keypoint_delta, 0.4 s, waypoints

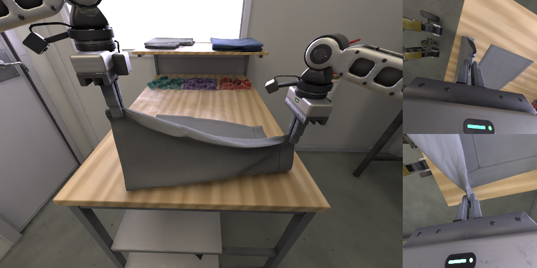R 245 270 364, 0 100 0, 3 0 100, 6. L -181 170 330, 0 100 1, -12 -1 99, 8. Base. Head 0 35. Camera 1198, 0 58 81, 100 0 0

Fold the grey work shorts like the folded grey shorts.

R500500500501500505501500496 L500500500501500495499500504 B517500500 E499500
